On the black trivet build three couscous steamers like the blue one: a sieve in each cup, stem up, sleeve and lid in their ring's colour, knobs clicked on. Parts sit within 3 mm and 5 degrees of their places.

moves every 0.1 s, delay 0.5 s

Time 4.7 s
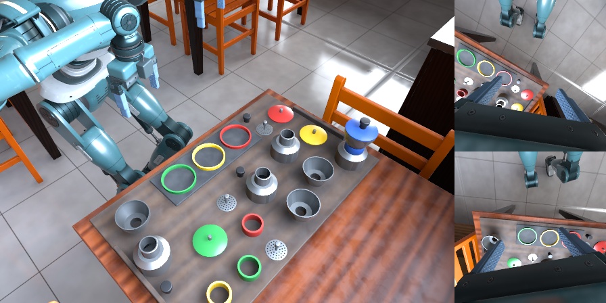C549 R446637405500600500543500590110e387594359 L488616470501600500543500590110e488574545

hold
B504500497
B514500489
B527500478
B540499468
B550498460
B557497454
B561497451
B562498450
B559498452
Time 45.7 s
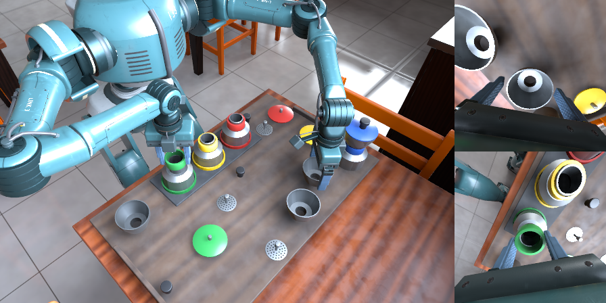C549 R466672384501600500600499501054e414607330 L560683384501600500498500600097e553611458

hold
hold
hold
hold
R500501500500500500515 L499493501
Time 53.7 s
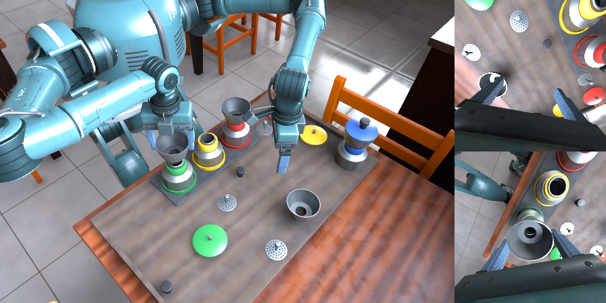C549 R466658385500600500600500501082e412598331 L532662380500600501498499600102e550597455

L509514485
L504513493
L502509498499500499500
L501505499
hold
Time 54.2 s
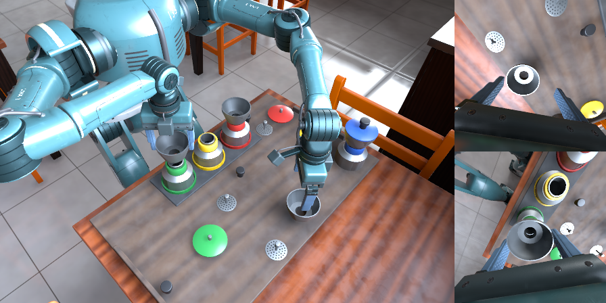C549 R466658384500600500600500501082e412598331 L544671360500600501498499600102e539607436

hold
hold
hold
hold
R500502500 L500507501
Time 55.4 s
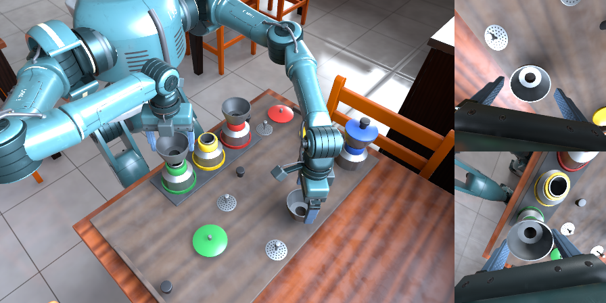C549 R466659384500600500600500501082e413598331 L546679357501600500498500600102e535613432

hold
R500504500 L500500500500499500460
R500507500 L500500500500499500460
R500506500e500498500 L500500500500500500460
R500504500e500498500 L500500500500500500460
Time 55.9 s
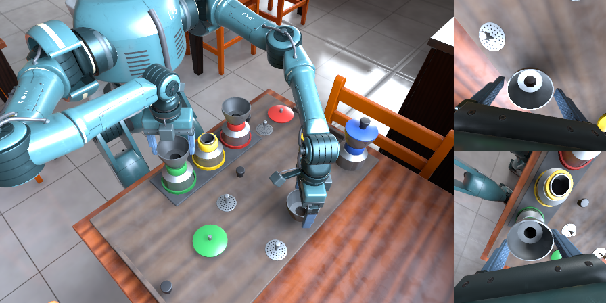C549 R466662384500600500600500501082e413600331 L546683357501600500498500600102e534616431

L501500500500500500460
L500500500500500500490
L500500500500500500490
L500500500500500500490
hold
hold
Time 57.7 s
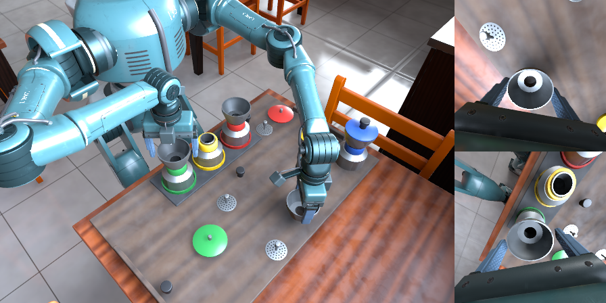C549 R466664384500600500600500501097e413601331 L545683357501600500497500600082e534615431

R497481495500503500460 L460480531e513479522
R494483487500505500460 L459481531e509481518
R490489477500507500460 L459481531501500501500e506483515
R486495467500510500460 L459481530e504485512
R483501458500512500461 L459482531e502484510
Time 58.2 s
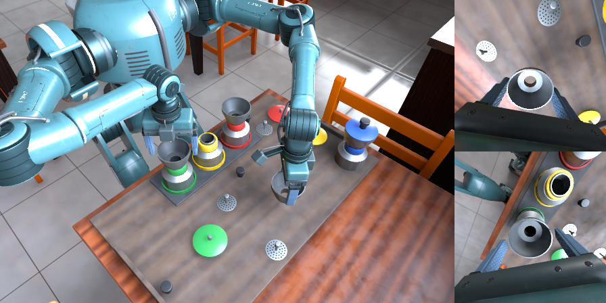C549 R466662384500600500600500501097e413600331 L534673366501600500497500600082e542606440

R484506455500512500500 L459483531e500483508
R486510455499512500500 L459483531e498484505
R494513460499511500500 L460485530e496485502
R503515469500509500500 L461486529
R513515481500508500500 L466490526
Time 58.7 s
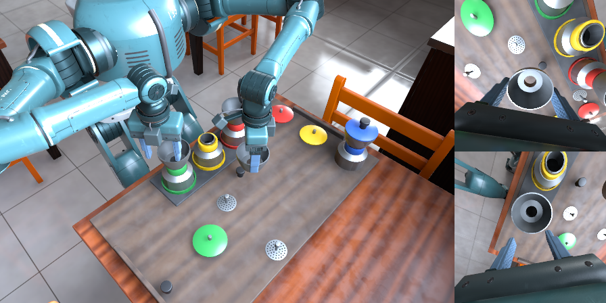C549 R460655372501600500599499488056e400598330 L512663383501600500498500600082e547596449

R523516491499509501500 L473495521
R533517500499510501500 L482501514
R541517509500512500500 L491507507
R544516516500513499500 L496508502
R545515520500513499500e553502503 L499506501
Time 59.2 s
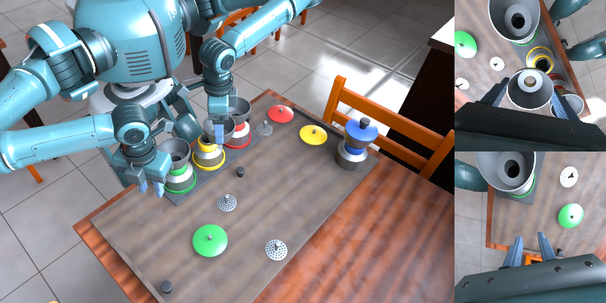C549 R457662352501600500595499468030e384604331 L491655399501600500497500600082e545588452

R545514522499513500500 L500503500
R543514522499513500500
R538514520500511499500
R530513517500509499500
R521512512500507499500
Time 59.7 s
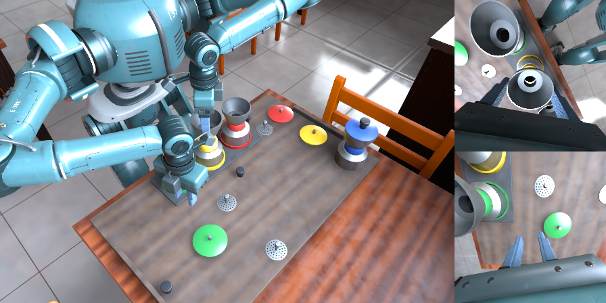C549 R477671355500600500586500449030e404606329 L485657404500600500497500600082e544587450

R511513506500504499500
R504510502
R501506501500501500500
hold
R500501500
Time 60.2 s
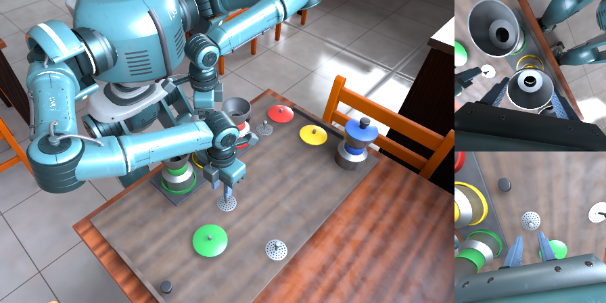C549 R497678366499600499574500432030e429609334 L485657404500600500497500600082e544587450

hold
hold
hold
hold
R500507500 L500502500
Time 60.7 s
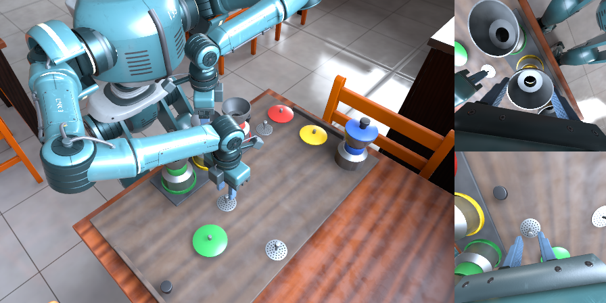C549 R499682367500600499572500430030e432612335 L485657404500600500497500600082e544587450

R500514500 L499505500
R500516500 L499507500
R500514500 L500507500
R500511500 L500507500
R501507500 L500507500
hold
R500501500 L500501500
hold
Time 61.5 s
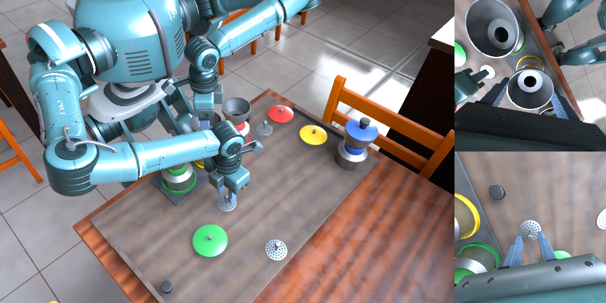C549 R499687367500600499572500430030e432614336 L484659404500600500497500600082e544588449

hold
hold
R500500500500500500469 L500504500
L500507500
L500506500
L500504500
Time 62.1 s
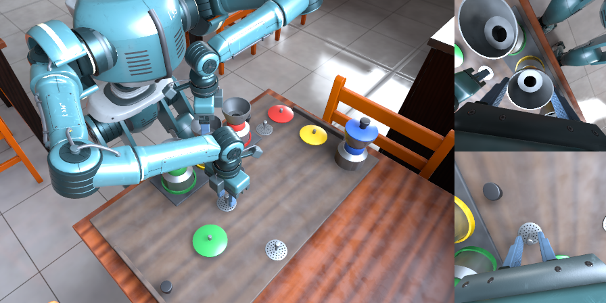C549 R499690367500600499572500430030e433616336 L485662404500600500498500600082e544589448

hold
hold
L500501500500500500515
hold
hold
hold
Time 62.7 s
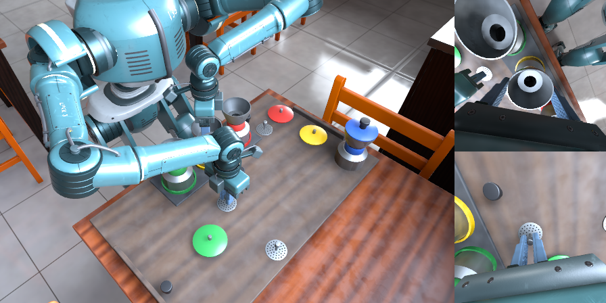C549 R499690367500600499572500430011e433616336 L485664404500600500498500600082e544591448

hold
hold
hold
hold
L500498500
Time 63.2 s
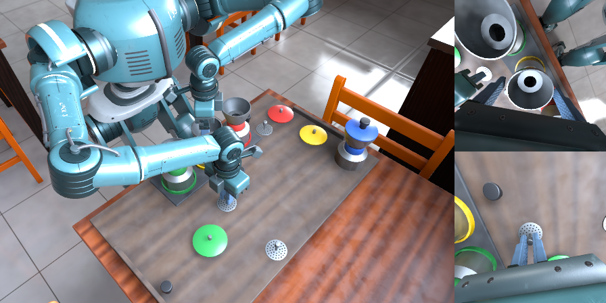C549 R499690367500600499572500430011e433616336 L485664404501600500498500600097e544591448

L500492500
L501485501500499500460
L505480503500496500460e501487510
L510479508500493500460
L520482514500488500460
R500499500 L530486521500484500460
R500492500 L535490526501483500464
R500483500 L537493527501482500500
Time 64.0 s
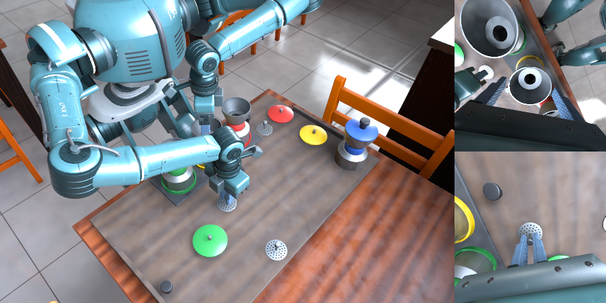C549 R499690367500600499572500430011e433616336 L485660404501600500496500600089e544589449

R499471502 L538496527500481500500e512502551
R498461504 L538499528500481500500e509504553
R497454509 L537504528500482499500
R495451514e497472501 L536510526501482499500
R492452522 L533519523501481500500
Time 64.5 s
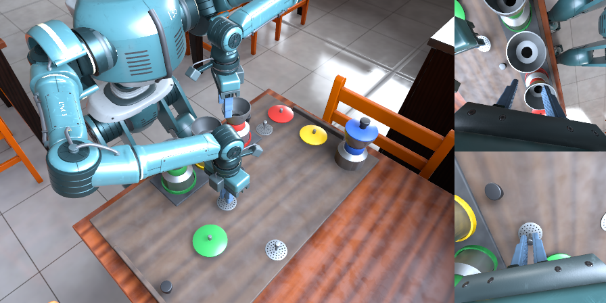C549 R499688367500600499572500430011e433615336 L499652414500600500471500596044e551585466

R489457531 L528528520500481500500
R486467539 L522536515500482500500
R484476545 L516540511500482500500
R483484547 L510541507500483499500e502515505
R484489545 L505537504500485499500e502511497
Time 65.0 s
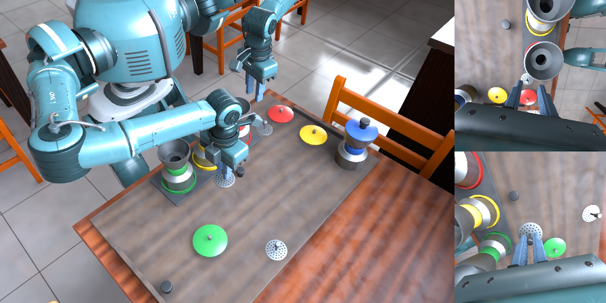C549 R497665371501600499572499430011e431604336 L520654429500600500439500579031e555590493

R486495537 L502527501500490500500
R490500528 L501518500500494500500
R494507517 L500510500
R498510508 L500505500
R499509502
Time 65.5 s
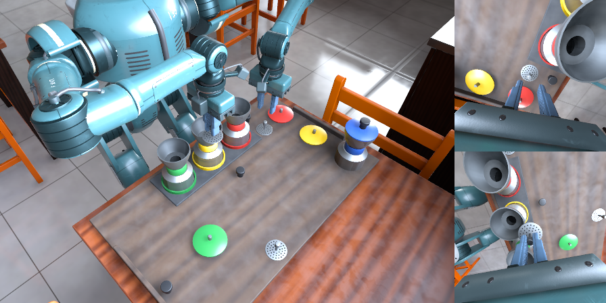C549 R489650394500600499572499430011e436594340 L530675436501600500416500555031e556601505

R500505500
hold
hold
hold
hold
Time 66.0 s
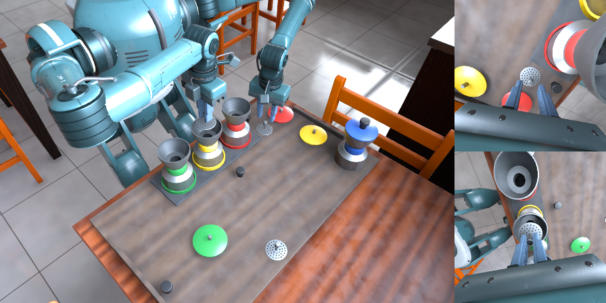C549 R485652405500600500572500430011e442592344 L530682436501600500412500548031e557604503

hold
R500505500 L500507500
R500511500 L500514500
R500516500 L500516500
R500518500 L500514500
R500517500500500499500 L500510500
R500515500 L500507500
R500512500
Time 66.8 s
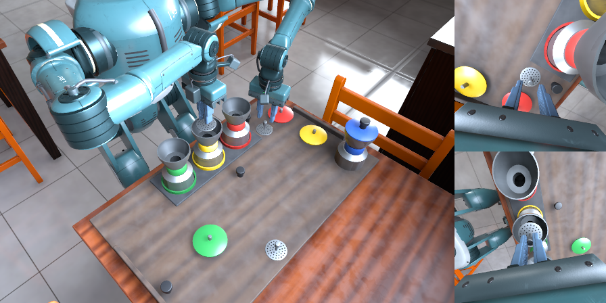C549 R485654405500600500572500430011e442593344 L530683436501600500412500548031e557604503

R500510500
R500507500
R500504500
hold
hold
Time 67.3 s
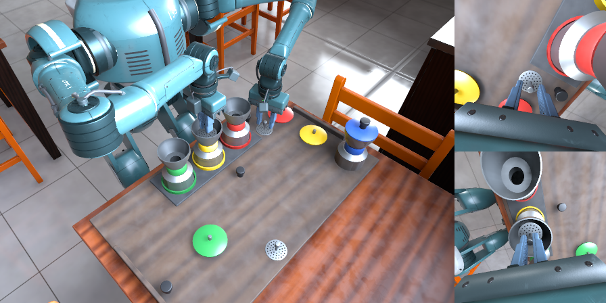C549 R485662405501600500572499430011e443598343 L530690436501600500412500548031e558607501

R500501500500500500515 L500500500500500500469
hold
R500500500
hold
hold
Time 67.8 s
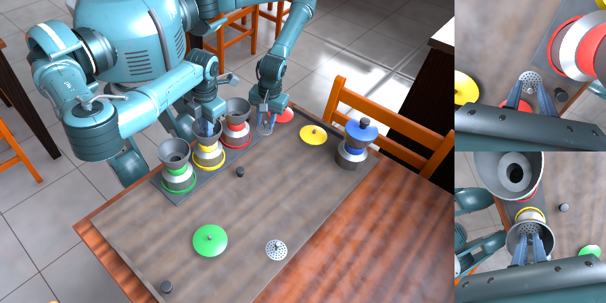C549 R485666405501600500572499430011e444600343 L530690436501600500412500548031e558607501

hold
hold
hold
R500492500e498492500
R500484499500500500505 L500499500
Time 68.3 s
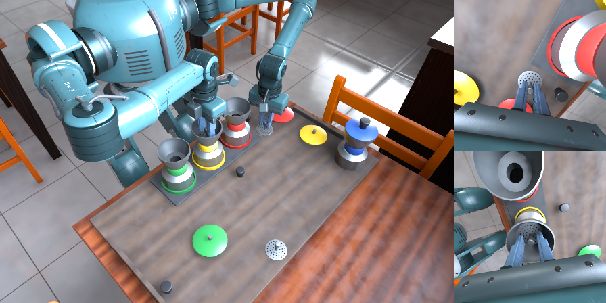C549 R485666405501600500572499430026e444600343 L530690436501600500412500548012e558607501

R501479498 L500493500
R504478494 L499485500
R509482485 L500474500
R515490475 L500464499e497484508
R522499465 L498456499e496480507
R526505459 L496450499e495478505
R527510456 L493450497
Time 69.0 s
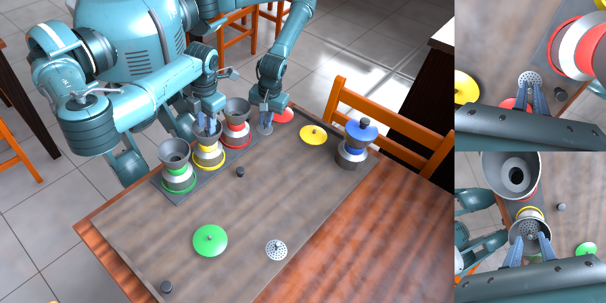C549 R486660405501600500572499430031e443596343 L530689436501600500412500548011e558607501

R527513455 L487453494
R527515455 L479461490
R528516454 L473471487
R528517455 L468482485
R528517456 L465490483e496480464
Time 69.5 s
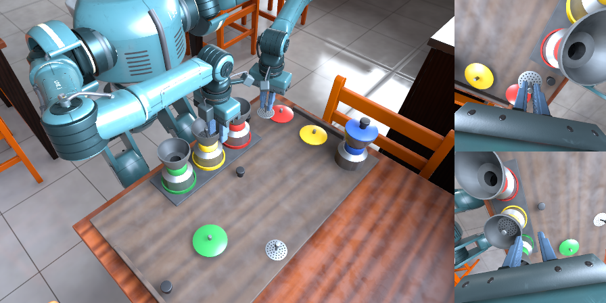C549 R495656390501600500572500430031e438596340 L529668436501600500412501548011e556598505

R528517456 L468498485e495484465
R528517455 L475504489e497491473
R528519457 L486509494
R527520459 L495511497
R523519465 L499509499
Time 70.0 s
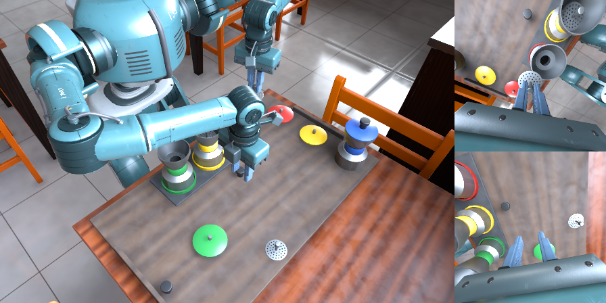C549 R509664365500600500571500430031e439604339 L517649430501600500412501548011e555588495

R519518472 L500505500
R512516484
R505514494
R502510499 L500500500
R502505500
